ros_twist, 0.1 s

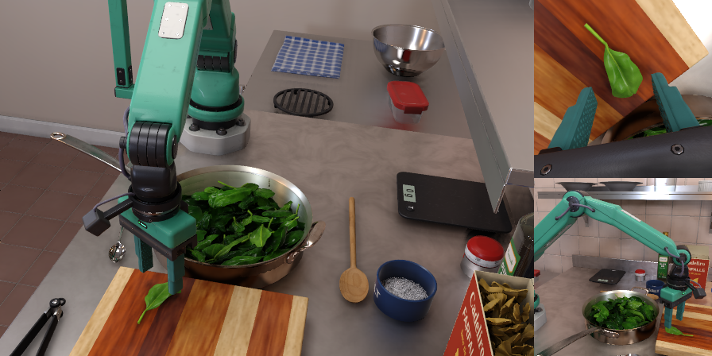R 562 59 86, 0 0 -100, -51 -86 0, 55. Camera 1127 279 659, -83 -11 -55, -17 98 6

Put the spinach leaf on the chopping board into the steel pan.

twist: {linear: {x: -0.008, y: -0.002, z: -0.081}, angular: {x: -0.02, y: 0.01, z: 0.17}}
gripper: {position: 0.052}
